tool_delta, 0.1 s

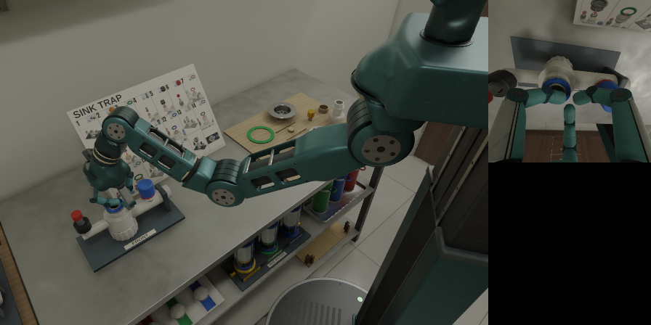R -321 662 570, 7 100 2, 95 -7 29, 15, tips 0 -16 136, 13 8 136, -14 8 136. Base. Camera 783, -1 68 73, 100 2 0

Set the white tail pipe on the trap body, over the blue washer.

R502502495500500501502t500498500i502501501m498501500 B500500500
